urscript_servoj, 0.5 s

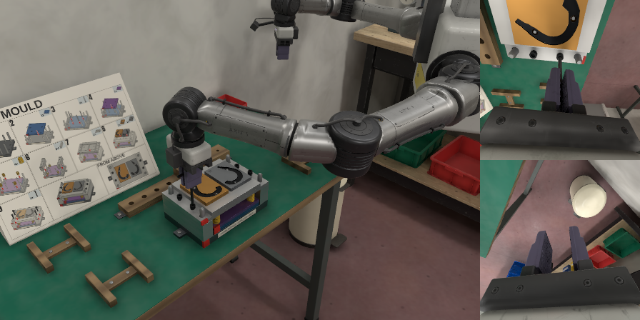R joints 85 44 -75 103 89 -102 43, 523 -212 187, 0 1 -100, 28 -96 -1, 28. L joints 86 55 -78 60 84 -97 -122, 602 533 165, 0 -1 -100, -81 59 0, 6. Torso joints 271. Base. Camera 312 1279 754, 19 -80 -56, -97 -24 1
servoj([1.4852, 0.7605, -1.3110, 1.8007, 1.5579, -1.7742, 0.7524]) # right
rq_move(180) # right
servoj([1.5090, 0.9656, -1.3569, 1.0415, 1.4673, -1.6960, -2.1343]) # left
rq_move(240) # left
set_torso([0.271])
set_base([0.000, 0.000, 0.0000])

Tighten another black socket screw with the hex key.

servoj([1.4877, 0.7602, -1.3097, 1.7997, 1.5605, -1.7769, 0.7524]) # right
servoj([1.4922, 0.9623, -1.3217, 1.0446, 1.4417, -1.7033, -0.9686]) # left
rq_move(255) # left
set_torso([0.270])
set_base([0.000, 0.000, 0.0003])
